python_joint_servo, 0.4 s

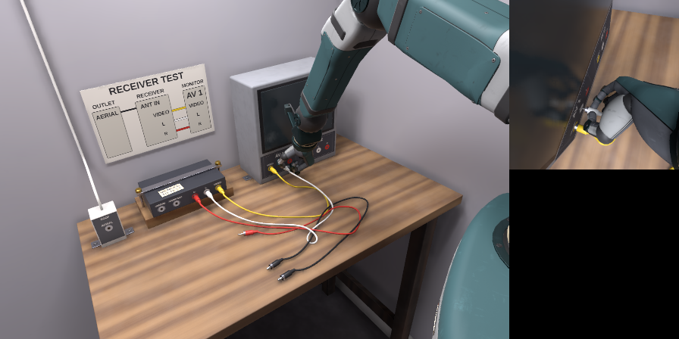R joints 34 64 81 10 102, 631 -350 38, 70 24 -68, -35 -70 -62, 0, tips 18 35 106, 20 56 108, 6 44 66. Torso joints 717. Camera 151 368 568, 54 -66 -52, -80 -59 -8
arm.servo_j([0.594, 1.121, 1.421, 0.174, 1.775])
arm.gripper.move(0.000)
arm.move_thumb(0.018, 0.035, 0.106)
arm.move_index(0.020, 0.056, 0.108)
arm.move_middle(0.006, 0.044, 0.066)
torso.move(0.717)

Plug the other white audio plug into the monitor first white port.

arm.servo_j([0.590, 1.140, 1.371, 0.202, 1.778])
arm.move_thumb(0.021, 0.052, 0.096)
arm.move_index(0.023, 0.037, 0.095)
arm.move_middle(0.006, 0.044, 0.064)
